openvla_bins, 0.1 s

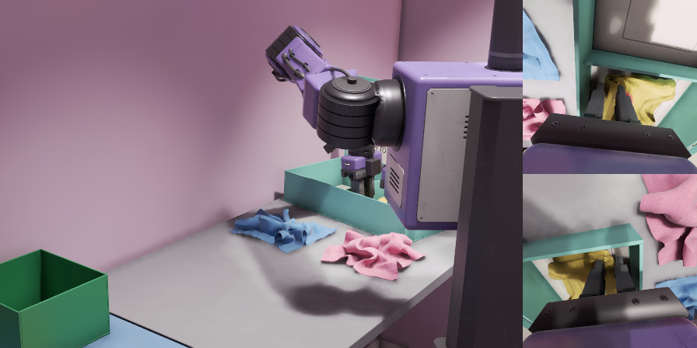R 313 95 1714, -4 92 38, -75 23 -62, 22. L 244 71 1789, 7 96 25, 76 -22 62, 22. Base. Camera 625, 2 -96 -29

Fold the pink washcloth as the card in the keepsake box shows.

128 126 127 127 129 129 59 128 126 127 128 128 128 60 128 128 128
